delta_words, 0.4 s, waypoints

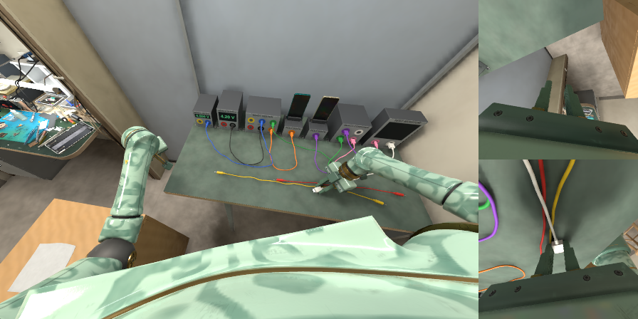R 348 637 272, -40 91 -10, 26 1 -97, 20. L -342 529 366, -32 87 38, -75 1 -66, 26. Base. Head -11 57. Camera 654, 0 84 55, 100 0 0

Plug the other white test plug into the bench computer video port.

R up 33 near 1 cw 4 close 20 L right 0 B500500500
